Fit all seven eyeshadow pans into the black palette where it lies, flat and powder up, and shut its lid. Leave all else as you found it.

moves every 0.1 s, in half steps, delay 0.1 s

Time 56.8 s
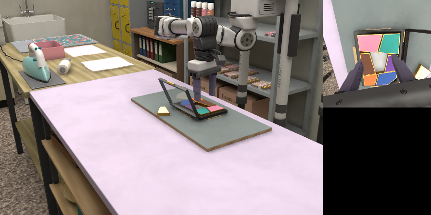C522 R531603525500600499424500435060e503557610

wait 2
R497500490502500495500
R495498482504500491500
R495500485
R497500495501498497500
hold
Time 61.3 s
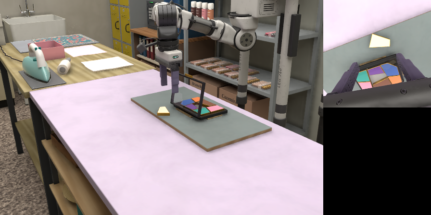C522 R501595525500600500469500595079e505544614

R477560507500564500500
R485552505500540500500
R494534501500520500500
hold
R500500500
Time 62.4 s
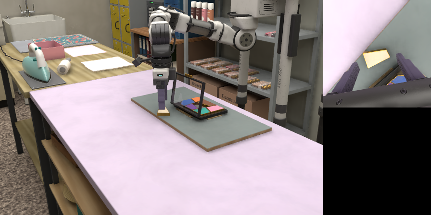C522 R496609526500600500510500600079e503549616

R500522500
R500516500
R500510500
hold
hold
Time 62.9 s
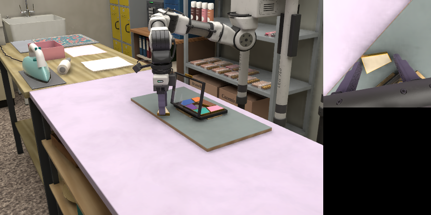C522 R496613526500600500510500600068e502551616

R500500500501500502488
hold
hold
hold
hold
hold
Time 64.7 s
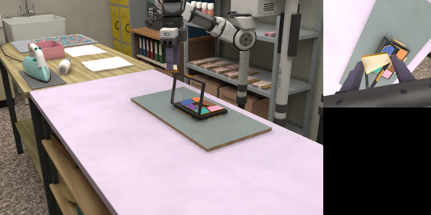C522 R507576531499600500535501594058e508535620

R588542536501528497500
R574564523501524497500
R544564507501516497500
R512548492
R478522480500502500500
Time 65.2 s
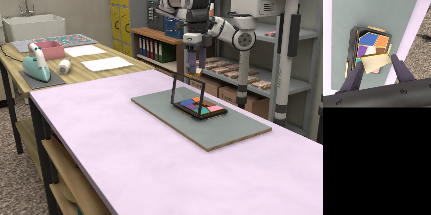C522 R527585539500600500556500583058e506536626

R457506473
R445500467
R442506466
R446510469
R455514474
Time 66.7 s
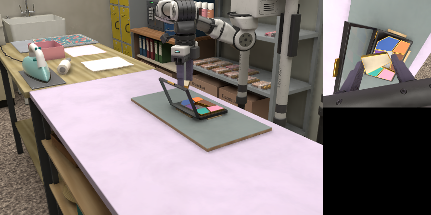C522 R517592530499600499543501590058e504542620

R538538499497418499500
R534540496497418499500
R529542496498426501500
R522546495498446501500
R513544498500466500500
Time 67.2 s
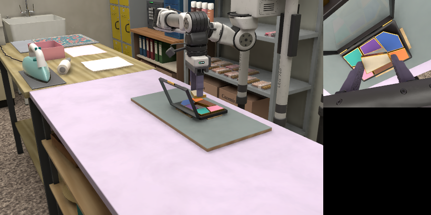C522 R526602530500600499475501597058e502551617

R504528500
R503510501500496500500
hold
hold
hold
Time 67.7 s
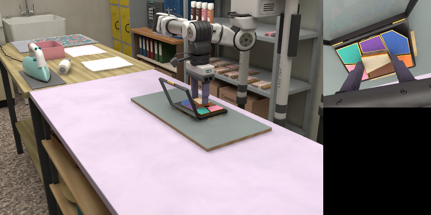C522 R528608530500600499461501592058e501554617

hold
R500502500
R499504498
R499508498
R499510498
R500510500
R500510500
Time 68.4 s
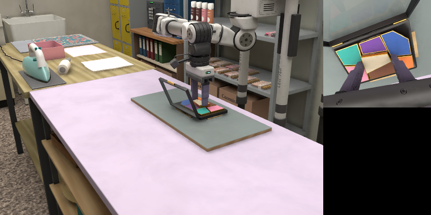C522 R528609530501600499461501592058e501555617

hold
R500504500
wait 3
R500500500500500500506
hold
hold
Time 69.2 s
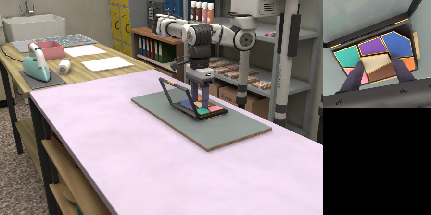C522 R528611530500600499461501592058e501556617

hold
hold
hold
R500492500
R500482500
R496466497500502500464
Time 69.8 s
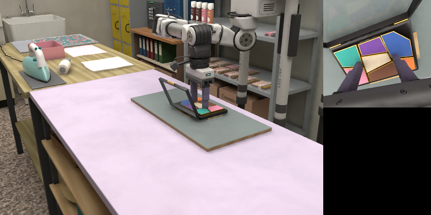C522 R528610530500600499461501592064e501556617

R487452491500504500500
R473436482500514500500
R460420473500530500500
R452416468502548499500
R451420466502564499500
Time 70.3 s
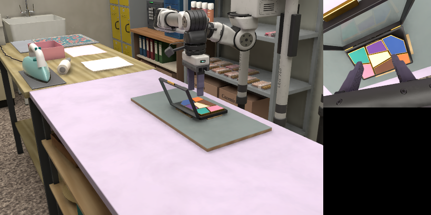C522 R523596526500600499471501596053e503549615

R457438468500576500500e522468473
R462458474500584500500
R469476480502586499500
R472486485502586499500
R473492487500584500500
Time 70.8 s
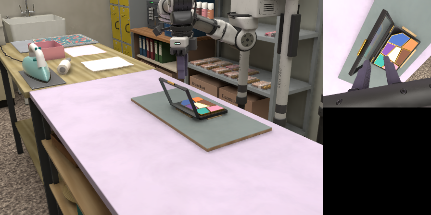C522 R512582519500600499536501593028e509541608

R469496489499580498500
R469500489499566498500
R471508488500548500500
R479508490500528500500
R489504497500512500500
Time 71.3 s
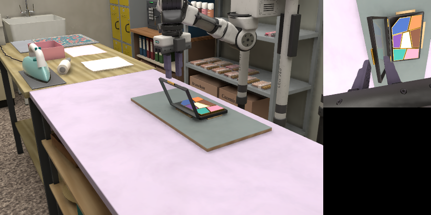C522 R505581516500600498584501554028e511538606

hold
R500500500
hold
R501508502
R500522504
R500532504
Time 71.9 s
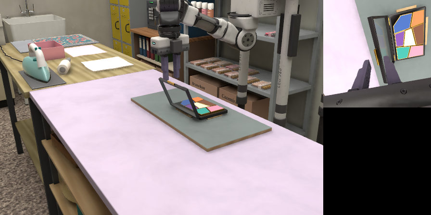C522 R503582516500600498587501550028e511538605

R499536503
R509524504500496500514
R523504511500490500500
R541490519498482505500
R554488526495476512500e490488539
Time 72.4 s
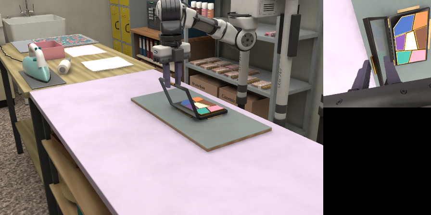C522 R505588517500600498585501552028e509540608

R565494530491472518500e483502542
R566504532489472523500e482510539
R565514530488472529500e484516531
R561522527490472532500e489512522
R557532525491472531500e496504513
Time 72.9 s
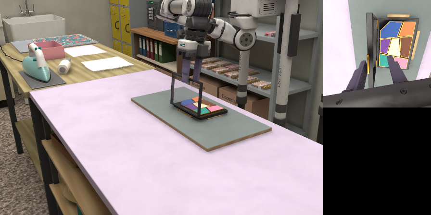C522 R521588524484598489569519570042e506540617

R552542523494472532500e493514504
R547548521493478530500e492524493
R544548520491486527500e497518486
R536548518494494519500
R528546515
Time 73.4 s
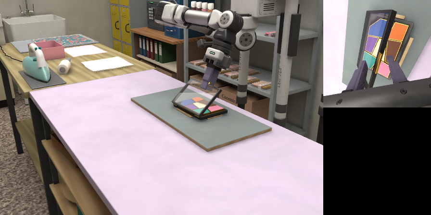C522 R534598530462589476545541580042e504544617

R521542510498500501500
R515536508
R510526506
R510518506
R513504509503500496500
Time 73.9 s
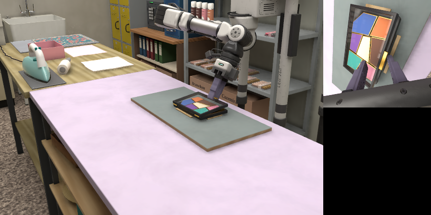C522 R539608533458587474543544579042e504547615

R517486511507500492500
R505478511512500480465
R486480503521500462500
R473492500528500450500
R476502501530498444500
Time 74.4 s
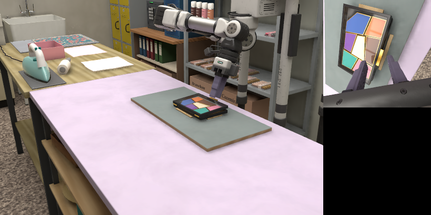C522 R540606535471594482548530582039e503549617

R487512505523498457500
R495516503513500478500
R500516500
R502514499
R500516500
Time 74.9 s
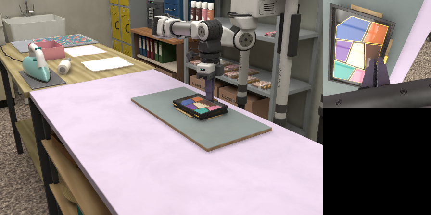C522 R537608535500600499553501585004e500558618

R500520500
R500520500
hold
R500514500
hold
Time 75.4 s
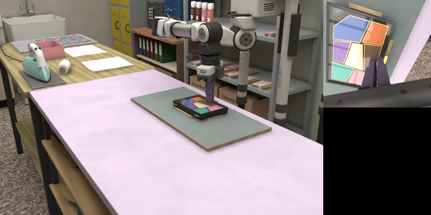C522 R537610535500600498553501585004e500558618

hold
R500500500
R500480500498498501540
R503446501498498501540
R501414502501500502540e508464498
R500398500501500502540
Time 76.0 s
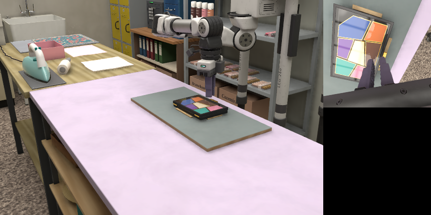C522 R537603535500600498552502585020e500556618

R500396500500500500540
R501414502500500500539
R501440502
R500470500
hold
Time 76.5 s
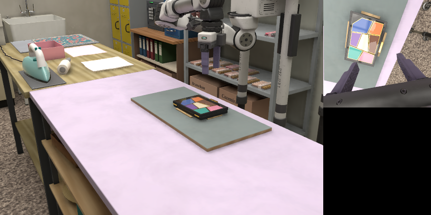C522 R537582535500600498552502585080e504545617

hold
hold
hold
hold
hold
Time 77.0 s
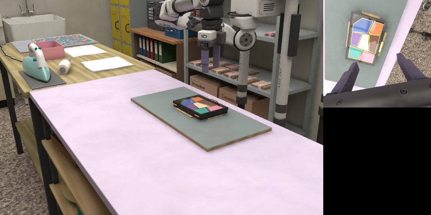C522 R537581535500600498552502585080e504544617

hold
hold
hold
hold
hold
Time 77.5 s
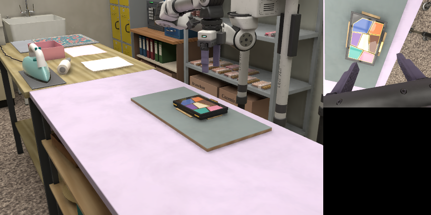C522 R537581535500600498552502585080e504544617

done
